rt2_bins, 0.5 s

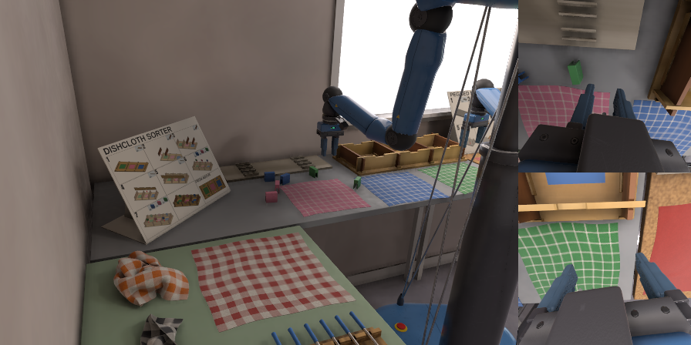R 464 -164 112, 0 0 -100, 50 -86 0, 93. L 352 436 97, 0 0 -100, 25 -97 0, 32. Base. Camera -1168 651 629, 92 4 -38, 4 -100 0

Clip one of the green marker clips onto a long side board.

0 128 128 128 128 128 128 4 116 168 117 129 127 180 154 128 128 128
